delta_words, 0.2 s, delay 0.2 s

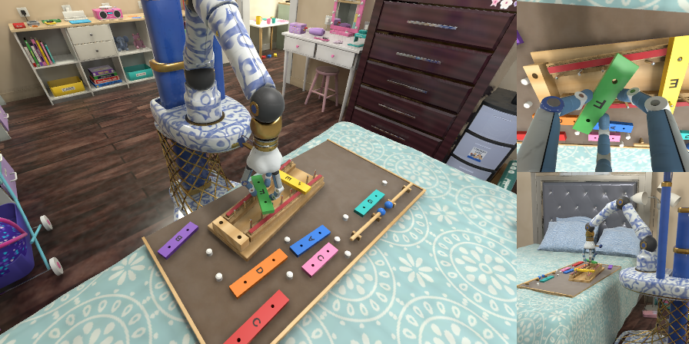R 21 479 499, -1 100 -1, 97 1 23, 41, tips 0 -25 148, 25 17 147, -25 17 147. Base. Camera 597, 1 64 77, 100 -1 0

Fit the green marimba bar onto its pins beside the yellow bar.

R right 41 away 51 ccw 27 close 15t500522490i491484495m508484494
